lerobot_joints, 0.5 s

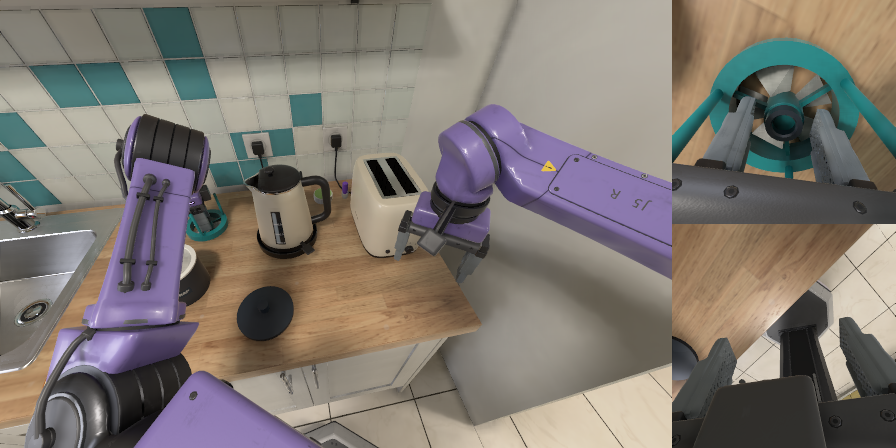R joints 113 20 92 96 72 120 -142, 423 2 1134, 0 0 -100, 0 -100 0, 94. L joints 123 22 -49 72 55 -70 -85, 440 640 944, 0 -1 -100, 63 78 0, 50. Torso joints 765. Base. Camera 123 36 1483, 63 31 -71, 44 -90 0
{"right_j1.pos": 112.7, "right_j2.pos": 19.8, "right_j3.pos": 92.2, "right_j4.pos": 96.4, "right_j5.pos": 71.7, "right_j6.pos": 119.9, "right_j7.pos": -142.4, "right_grip.pos": 100, "left_j1.pos": 122.7, "left_j2.pos": 22.1, "left_j3.pos": -48.8, "left_j4.pos": 71.7, "left_j5.pos": 55.0, "left_j6.pos": -69.7, "left_j7.pos": -85.3, "left_grip.pos": 53, "t1.pos": 764.7, "forward.pos": 0.0, "left.pos": 0.0, "turn_left.pos": 0.0}

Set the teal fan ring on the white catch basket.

{"right_j1.pos": 112.7, "right_j2.pos": 19.8, "right_j3.pos": 92.2, "right_j4.pos": 96.4, "right_j5.pos": 71.7, "right_j6.pos": 119.9, "right_j7.pos": -142.5, "right_grip.pos": 100, "left_j1.pos": 122.5, "left_j2.pos": 22.2, "left_j3.pos": -48.6, "left_j4.pos": 71.5, "left_j5.pos": 54.9, "left_j6.pos": -69.6, "left_j7.pos": -85.3, "left_grip.pos": 0, "t1.pos": 764.7, "forward.pos": 0.2, "left.pos": 0.0, "turn_left.pos": 0.0}
